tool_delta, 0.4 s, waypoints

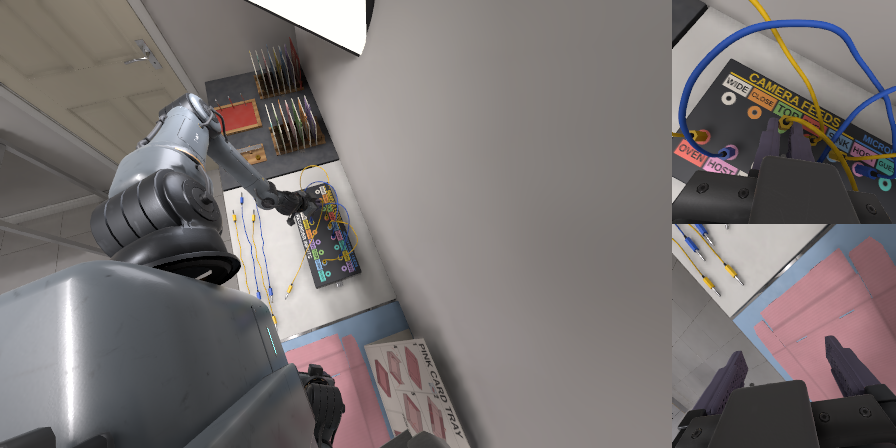R -85 766 -159, -27 96 5, 95 28 -17, 94. L -70 874 445, 49 78 38, 61 0 -79, 15. Head 64 68. Camera 993, 0 93 37, 100 0 0

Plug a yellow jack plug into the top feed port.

R500500500 L503500502500500500485
